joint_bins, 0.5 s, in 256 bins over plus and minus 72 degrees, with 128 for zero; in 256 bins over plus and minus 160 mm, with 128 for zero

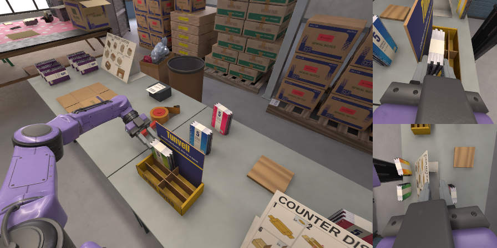R joints 153 62 55 105 -8 -105 -11, 432 -223 433, 4 42 -91, 100 -10 0, 22. L joints 81 64 78 60 12 -116 -82, 496 370 150, -20 -85 -50, -96 27 -8, 34. Torso joints 754. Base. Head 26 43. Camera 126 37 696, 66 32 -68, 44 -90 0

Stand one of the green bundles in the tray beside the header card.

128 128 128 128 128 128 128 60 127 127 128 127 128 128 127 64 128 128 128 128 128 128
